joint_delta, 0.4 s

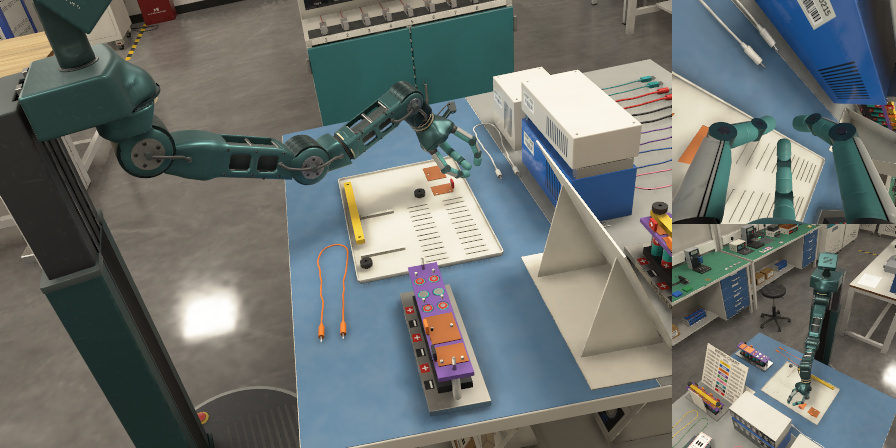R joints -8 57 52 12 -77 89, 766 53 85, 51 -41 -76, -15 -91 39, 25, tips 0 -20 152, 18 10 152, -18 10 152. Torso joints 582. Base. Camera 202 -1139 880, 15 81 -57, 94 -29 -18

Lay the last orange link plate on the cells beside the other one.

R461518448534621752500t500500500i499500500m501499500
